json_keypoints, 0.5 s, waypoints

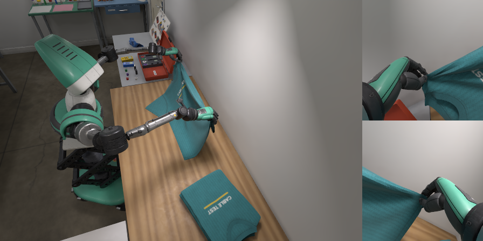R 717 -308 294, 50 0 -86, 86 0 50, 0, tips 14 45 121, 16 59 126, 3 56 125, -12 51 122, -27 53 109. L 718 290 299, 51 2 -86, -86 0 -51, 0, tips 20 -49 121, 25 -59 127, 4 -49 123, -12 -49 122, -28 -51 109. Base. Camera 305 -955 1100, 23 63 -74, 95 -30 4
{"right": {"points": [656.3, -308.1, 397.9, 707.9, -308.2, 289.1, 725.2, -308.2, 299.2], "thumb": [14.2, 45.0, 121.4], "index": [16.5, 59.3, 125.8], "middle": [2.9, 55.8, 124.8], "ring": [-12.1, 51.0, 121.8], "little": [-27.4, 52.8, 109.2]}, "left": {"points": [656.6, 287.8, 402.8, 708.9, 290.3, 294.4, 726.2, 290.3, 304.5], "thumb": [20.1, -48.8, 121.1], "index": [24.6, -59.1, 126.6], "middle": [4.3, -48.7, 122.6], "ring": [-12.2, -49.1, 121.7], "little": [-27.9, -50.5, 109.5]}, "base": [0.0, 0.0, 0.000]}

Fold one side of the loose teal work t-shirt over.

{"right": {"points": [663.3, -304.4, 447.6, 730.9, -304.7, 347.9, 746.4, -304.8, 360.4], "thumb": [19.2, 72.2, 105.7], "index": [19.9, 36.7, 116.4], "middle": [4.4, 46.7, 120.7], "ring": [-12.1, 51.8, 121.8], "little": [-27.3, 53.7, 109.2]}, "left": {"points": [663.8, 291.4, 452.4, 731.9, 293.8, 353.1, 747.4, 293.7, 365.8], "thumb": [19.7, -73.4, 105.8], "index": [19.0, -34.4, 115.6], "middle": [4.9, -45.4, 120.5], "ring": [-12.2, -49.9, 121.7], "little": [-27.9, -51.4, 109.5]}, "base": [-0.4, 0.4, 0.000]}
